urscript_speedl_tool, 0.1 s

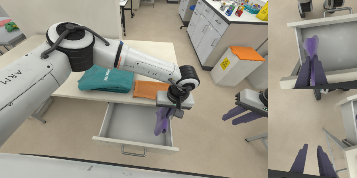R 424 442 179, 0 100 5, -85 -3 52, 28. L 152 479 214, 0 100 0, -99 0 11, 10. Base. Head 6 52. Camera 1364, 0 78 62, 100 0 0

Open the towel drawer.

speedl(in_tool([0.000, 0.000, 0.000, 0.00, 0.00, 0.00]), a=5) # right
rq_move(200) # right
speedl(in_tool([-0.005, -0.024, 0.096, 0.00, 0.00, 0.00]), a=5) # left
rq_move(243) # left
set_base([0.000, 0.000, 0.00])
set_head([0.00, 0.00])
